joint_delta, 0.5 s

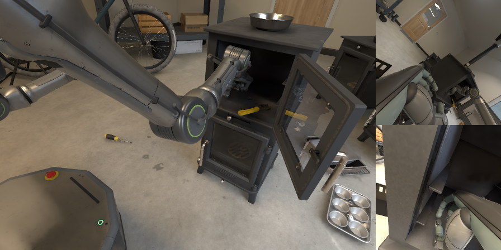R joints 35 15 70 22 -61 9, 812 -265 511, 9 21 -97, 100 -2 9, 8, tips 16 37 128, 27 73 130, 8 52 84, -12 49 75, -26 48 67. L joints 5 4 96 86 -52 14, 580 72 603, 0 -100 0, -100 0 1, 19, tips 20 -30 128, 20 -82 130, 7 -51 88, -12 -48 78, -26 -47 71. Torso joints 461. Camera 55 -580 921, 66 46 -59, 59 -81 3

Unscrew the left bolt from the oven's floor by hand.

R499501504500497501502t504499500i494503500m499500504r500500503l501498503 L500500500500500500501t500500500i500500500m500500500r500500499l500500499
